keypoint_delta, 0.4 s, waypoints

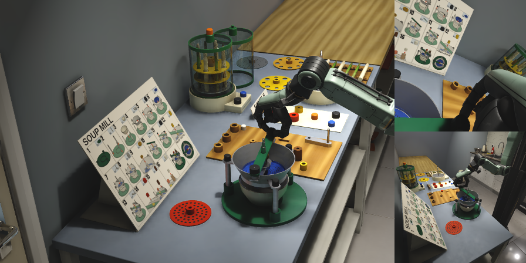R 165 893 1547, -2 100 2, -62 -3 78, 10, tips 22 36 128, 24 76 130, 8 54 76, -14 52 68. Base. Camera 1059, -3 49 87, 100 6 0

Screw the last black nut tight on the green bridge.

R499500497488500505520501498t501510496i502490496m500500500r500500500 B500500500
